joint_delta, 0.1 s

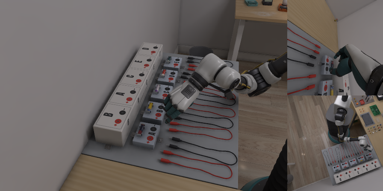R joints 18 29 114 21 -75 -17, 542 -373 935, 30 -33 -89, 92 36 17, 23, tips 15 20 124, 15 71 125, 6 44 74, -10 40 66, -22 39 60. Torso joints 314. Base. Camera 985 139 1576, -42 -66 -63, -83 55 -2

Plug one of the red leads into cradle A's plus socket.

R543356432380531293492t500507500i500495500m500500500r500500501l501500499 B500500500
